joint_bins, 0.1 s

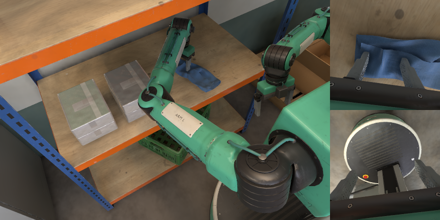R joints 75 28 -80 137 97 -98 122, 283 -69 688, -25 -1 -97, -20 -98 7, 110. L joints 72 12 -70 63 67 -96 -25, 716 51 617, 0 0 -100, -95 -30 0, 60. Torso joints 350. Camera 5 480 1412, 54 -23 -81, -49 -87 -7

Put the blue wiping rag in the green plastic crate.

128 128 128 128 128 128 128 255 128 128 128 128 128 128 128 139 128
